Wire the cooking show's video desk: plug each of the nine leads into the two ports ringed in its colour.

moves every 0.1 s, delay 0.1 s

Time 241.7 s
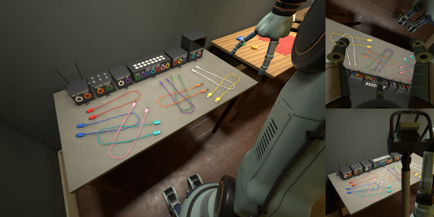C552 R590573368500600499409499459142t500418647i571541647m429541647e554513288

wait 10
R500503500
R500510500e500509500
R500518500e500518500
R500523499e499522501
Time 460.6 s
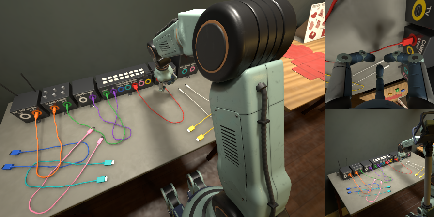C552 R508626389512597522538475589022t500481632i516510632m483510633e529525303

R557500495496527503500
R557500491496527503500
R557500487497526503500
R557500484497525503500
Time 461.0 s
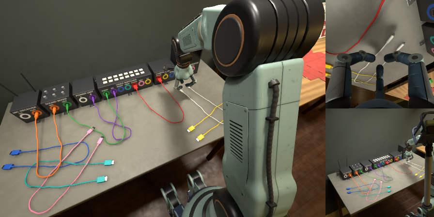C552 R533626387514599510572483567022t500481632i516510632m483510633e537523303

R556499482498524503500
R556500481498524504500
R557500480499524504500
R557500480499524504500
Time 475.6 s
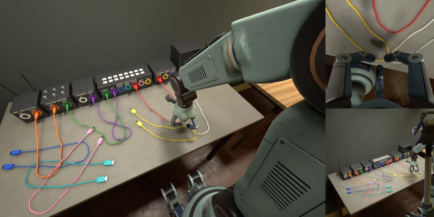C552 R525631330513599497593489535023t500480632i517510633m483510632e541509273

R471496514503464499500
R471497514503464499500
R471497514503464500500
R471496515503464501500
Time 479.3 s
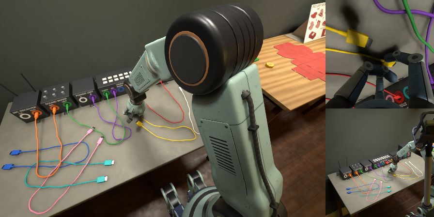C552 R466649355483597516429477567028t500528603i517510633m483509632e518526298

Rt500500499
hold
hold
Rt500500501i491494502m510495502
Rm512493496
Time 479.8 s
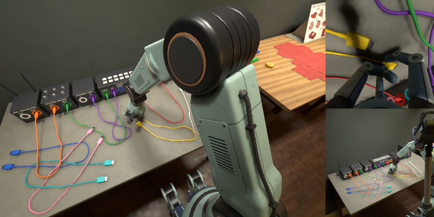C552 R466650355483597516430477567027t500528602i516509633m484509633e518526298

Ri490494502m513493495
Ri485491490m514492491
Ri484491486m514493490
Ri486492486m515495489
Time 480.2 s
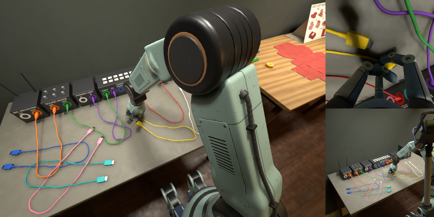C552 R466649355483597516430476567014t500528603i508503633m492501631e518526298

Rt500500499i487495489m514498491
Ri486497490m513500492
Ri486498491
hold
Ri487498491
Rt500500501
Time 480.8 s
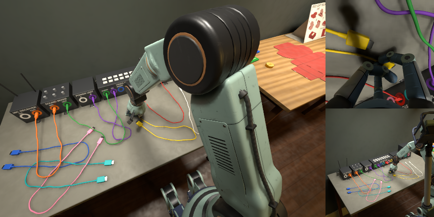C552 R466650355483597516429477567013t500528602i509500631m493498630e518526298

R500500500
R500496500
R500490500
R500478500
R500467501
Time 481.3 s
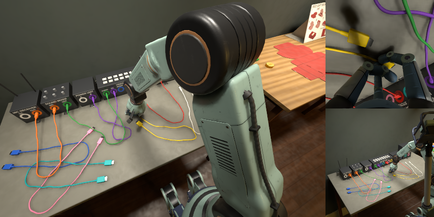C552 R466646355483597516429477567013t500528603i509500631m493498630e518525297

R503459503
R507458506500501500500
R516468513501503500500
R526479522501505499500
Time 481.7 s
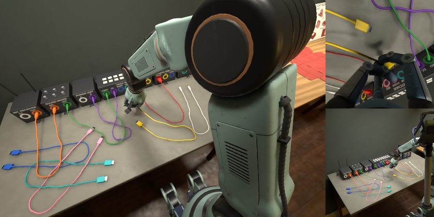C552 R468629357483597517430476568013t500528603i509500631m493498630e524520291

R535490530501507499500
R541497534501508499500
R545500536502509499500
R547500539502509498500
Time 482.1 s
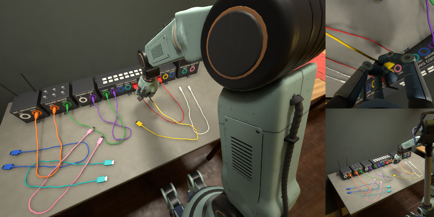C552 R487625372486597521439475575013t500528603i509500631m493498630e530519293

R547501539502509498500
R547501539502509498500
R542500535502508498500
R537502532502508499500
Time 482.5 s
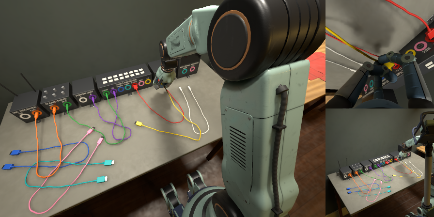C552 R505626387491597524448475581013t500528603i509500631m493498630e533521298

R526510529502506499500
R515519527501504499500
R503526524501502499500
R495527520
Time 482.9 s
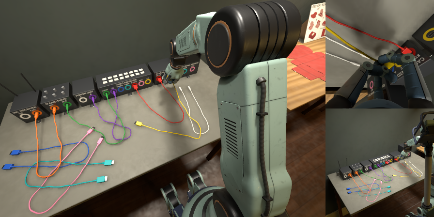C552 R515631400494596525454474585013t500528603i509500631m493498630e535527307

R493520516
R495511512
R497504506
hold
